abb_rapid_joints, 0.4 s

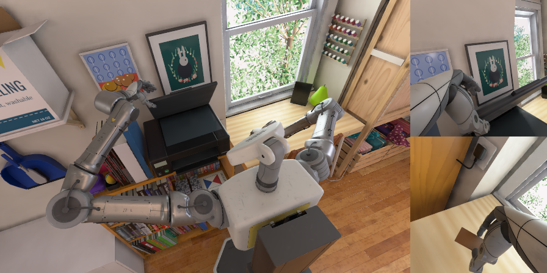R joints 71 69 -115 101 13 -18 91, 636 -321 801, -1 0 -100, 94 35 -1, 20, tips 15 21 122, 19 66 124, 7 48 70, -11 45 62. L joints 114 101 -76 119 108 -42 47, 570 271 1429, 28 -55 -79, -89 16 -43, 69, tips 12 -8 134, 25 -94 135, 6 -94 135, -11 -95 131. Torso joints 730. Camera -232 241 1895, 70 -15 -70, -32 -94 -11
T_ROB_R: MoveAbsJ [71.3,69.0,-115.3,100.8,13.3,-18.2,91.0], vmax, fine, tool0;
T_ROB_R: g_MoveTo 19.6;
T_ROB_R: Set_thumb [14.9,21.2,122.2];
T_ROB_R: Set_index [18.6,65.7,123.8];
T_ROB_R: Set_middle [6.8,48.1,69.7];
T_ROB_R: Set_ring [-10.9,45.4,61.5];
T_ROB_L: MoveAbsJ [114.3,100.9,-76.0,119.4,108.5,-42.4,47.1], vmax, fine, tool0;
T_ROB_L: g_MoveTo 69.4;
T_ROB_L: Set_thumb [11.6,-8.0,133.8];
T_ROB_L: Set_index [24.6,-93.8,135.5];
T_ROB_L: Set_middle [6.4,-93.5,135.3];
T_ROB_L: Set_ring [-11.2,-94.6,131.3];
Set_torso [729.7];

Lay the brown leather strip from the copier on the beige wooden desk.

T_ROB_R: MoveAbsJ [62.3,65.1,-108.9,93.7,8.9,-17.3,91.2], vmax, fine, tool0;
T_ROB_R: g_MoveTo 4.2;
T_ROB_R: Set_thumb [14.4,26.2,121.2];
T_ROB_R: Set_index [18.9,61.1,122.0];
T_ROB_R: Set_middle [6.8,47.6,70.0];
T_ROB_R: Set_ring [-10.9,44.6,62.3];
T_ROB_L: MoveAbsJ [114.3,100.8,-76.0,119.3,108.6,-42.4,47.0], vmax, fine, tool0;
T_ROB_L: g_MoveTo 68.1;
T_ROB_L: Set_thumb [11.9,-9.2,134.3];
T_ROB_L: Set_middle [6.4,-93.1,135.3];
T_ROB_L: Set_ring [-11.2,-93.8,131.3];
